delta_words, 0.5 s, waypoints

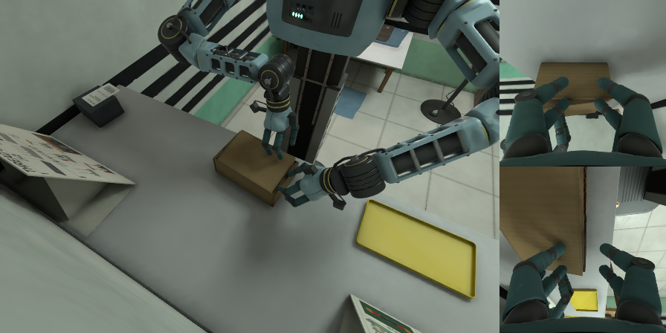R 88 547 450, 14 97 -19, 59 8 81, 47, tips 19 -32 131, 19 32 131, -19 33 131, -19 -33 131. L 108 576 334, -51 78 36, -58 0 -81, 39, tips 19 28 131, 19 -28 131, -19 -28 131, -19 26 131. Base. Camera 653, -1 82 57, 100 1 0

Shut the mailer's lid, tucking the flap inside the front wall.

R right 1 down 16 away 1 tipaway 4 tipright 4 close 2t500501500i500500500m500499500r500500500 L left 1 down 4 tipnear 1 ccw 1 open 1t500500500i500500500m500505501r500504501 B500500500
